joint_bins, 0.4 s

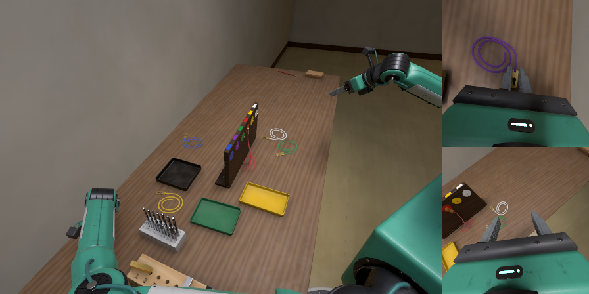R joints 58 73 -36 122 -118 79 41, 594 -400 293, 74 1 -67, 1 -100 0, 70. L joints 83 53 -102 61 -112 95 131, 619 634 16, -28 50 -82, 87 50 0, 15. Torso joints 574. Base. Camera 102 436 762, 66 -37 -65, -53 -85 -4

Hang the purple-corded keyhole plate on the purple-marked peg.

127 129 128 128 128 127 128 162 146 136 128 150 128 146 118 0 129 128 128 128
